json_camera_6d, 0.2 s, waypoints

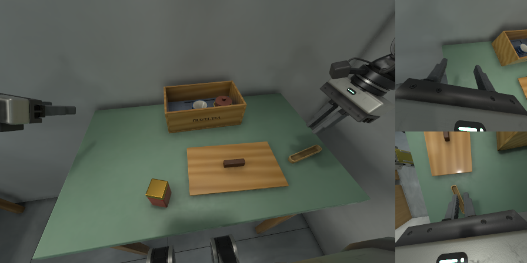R 303 -13 402, -30 64 70, -21 -77 61, 13. L -355 -60 396, 18 -13 97, 97 18 -16, 64. Base. Head -9 49. Camera 416, 0 -66 -75
{"right": {"position": [0.303, -0.013, 0.402], "rotation": [-0.930, -0.035, -0.367, -0.211, -0.765, 0.608], "gripper": 0.013}, "left": {"position": [-0.355, -0.060, 0.396], "rotation": [0.150, -0.976, -0.161, 0.972, 0.175, -0.157], "gripper": 0.064}, "base": [0.000, 0.000, 0.000], "head": [-0.149, 0.851]}

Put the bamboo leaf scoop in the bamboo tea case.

{"right": {"position": [0.328, 0.011, 0.410], "rotation": [-0.906, 0.072, -0.417, -0.338, -0.714, 0.613], "gripper": 0.010}, "left": {"position": [-0.355, -0.060, 0.396], "rotation": [0.150, -0.976, -0.161, 0.972, 0.175, -0.156], "gripper": 0.064}, "base": [0.000, 0.000, 0.000], "head": [-0.149, 0.851]}
